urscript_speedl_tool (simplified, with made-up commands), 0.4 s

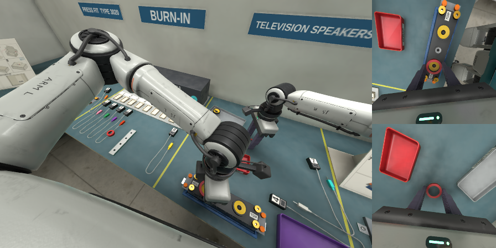R 297 484 332, 0 100 0, 9 0 100, 51. L 69 436 118, 0 100 0, -9 0 -100, 50. Base. Camera 499, 0 74 67, 100 0 0

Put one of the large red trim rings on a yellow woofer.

right: speedl(in_tool([0.000, 0.000, -0.036, 0.00, 0.00, 0.00]), a=5)
right: rq_move(166)
left: speedl(in_tool([0.000, 0.000, 0.000, 0.00, 0.00, 0.00]), a=5)
left: rq_move(166)
set_base([0.000, 0.000, 0.000])
